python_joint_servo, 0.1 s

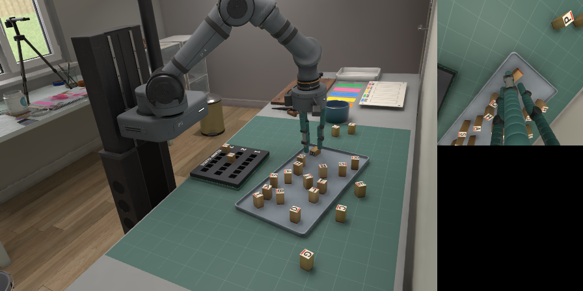R joints 36 -67 42 94 -8 47 -145, 541 140 47, 3 8 -100, 32 94 8, 37. Torso joints 736. Base. Camera 791 -808 546, -48 76 -44, 87 48 -11
arm.servo_j([0.629, -1.174, 0.727, 1.647, -0.137, 0.819, -2.538])
arm.gripper.move(0.037)
torso.move(0.736)
base.move(0.000, 0.000, 0.000)

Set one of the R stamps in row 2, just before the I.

arm.servo_j([0.675, -1.227, 0.789, 1.617, -0.123, 0.777, -2.523])
torso.move(0.738)
